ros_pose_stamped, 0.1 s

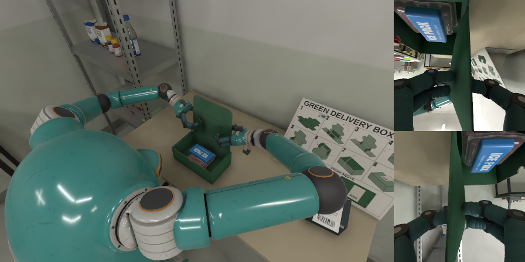R 486 -52 940, 0 91 -42, -100 -1 0, 15, tips 0 -18 128, 12 11 129, -12 17 129. L 488 55 938, -1 -90 -43, 100 -1 0, 18, tips 0 19 128, 12 -13 130, -12 -19 129. Base. Camera -22 -418 1573, 51 50 -70, 64 -76 -7
right_pose: {position: {x: 0.4863, y: -0.0517, z: 0.9397}, orientation: {x: -0.598, y: 0.594, z: 0.380, w: 0.381}}
right_gripper: {position: 0.0146}
right_thumb: {thumb_x: 0.0000, thumb_y: -0.0179, thumb_z: 0.1275}
right_index: {index_x: 0.0115, index_y: 0.0105, index_z: 0.1290}
right_middle: {middle_x: -0.0115, middle_y: 0.0171, middle_z: 0.1286}
left_pose: {position: {x: 0.4883, y: 0.0553, z: 0.9383}, orientation: {x: 0.599, y: 0.597, z: -0.379, w: 0.376}}
left_gripper: {position: 0.0180}
left_thumb: {thumb_x: 0.0000, thumb_y: 0.0189, thumb_z: 0.1278}
left_index: {index_x: 0.0115, index_y: -0.0132, index_z: 0.1299}
left_middle: {middle_x: -0.0115, middle_y: -0.0192, middle_z: 0.1294}
base: {forward: 0.0000, left: 0.0000, turn_left: 0.000}

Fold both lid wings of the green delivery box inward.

right_pose: {position: {x: 0.4859, y: -0.0515, z: 0.9396}, orientation: {x: -0.599, y: 0.593, z: 0.380, w: 0.381}}
right_gripper: {position: 0.0000}
right_thumb: {thumb_x: 0.0000, thumb_y: -0.0129, thumb_z: 0.1265}
right_index: {index_x: 0.0115, index_y: 0.0045, index_z: 0.1270}
right_middle: {middle_x: -0.0115, middle_y: 0.0141, middle_z: 0.1276}
left_pose: {position: {x: 0.4884, y: 0.0552, z: 0.9383}, orientation: {x: 0.599, y: 0.597, z: -0.379, w: 0.376}}
left_gripper: {position: 0.0108}
left_thumb: {thumb_x: 0.0000, thumb_y: 0.0149, thumb_z: 0.1268}
left_index: {index_x: 0.0115, index_y: -0.0085, index_z: 0.1287}
left_middle: {middle_x: -0.0115, middle_y: -0.0162, middle_z: 0.1284}
